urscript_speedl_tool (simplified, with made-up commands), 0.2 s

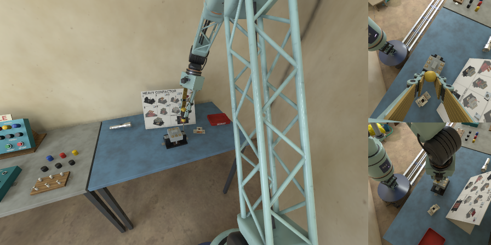R 3 487 734, -21 96 -19, -64 2 77, 32. Base. Head -20 38. Camera 725, 0 61 79, 100 0 0

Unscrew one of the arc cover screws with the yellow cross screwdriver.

speedl(in_tool([0.006, 0.011, 0.002, 0.49, 0.01, -1.62]), a=5)
rq_move(255)
set_base([0.000, 0.000, 0.00])
set_head([0.00, 0.00])
